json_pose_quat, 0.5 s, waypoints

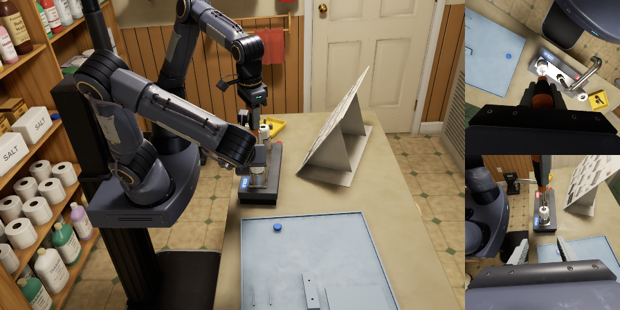R 390 -247 280, 0 71 -71, 100 0 0, 58. L 399 -56 291, 0 0 -100, -44 90 0, 29. Base. Camera 489 -1052 867, -14 81 -57, 99 10 -10
{"right": {"position": [0.390, -0.247, 0.280], "rotation": [0.270, -0.652, -0.655, -0.270], "gripper": 0.058}, "left": {"position": [0.399, -0.056, 0.291], "rotation": [0.001, -0.226, 0.974, -0.002], "gripper": 0.029}, "base": [0.000, 0.000, 0.000]}

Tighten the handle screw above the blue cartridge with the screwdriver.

{"left": {"position": [0.399, -0.054, 0.286], "rotation": [0.001, 0.354, 0.935, 0.000], "gripper": 0.000}}
